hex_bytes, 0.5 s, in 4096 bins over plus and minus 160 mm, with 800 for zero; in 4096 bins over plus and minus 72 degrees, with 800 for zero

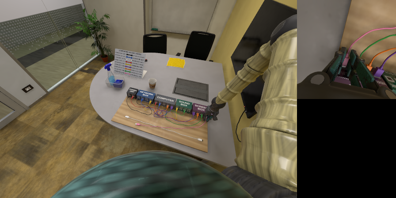R 503 826 504, 5 100 6, -94 2 34, 14. Camera 888, 0 75 66, 100 0 0

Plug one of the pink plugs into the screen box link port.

8157FD80B80480C7F7FF6
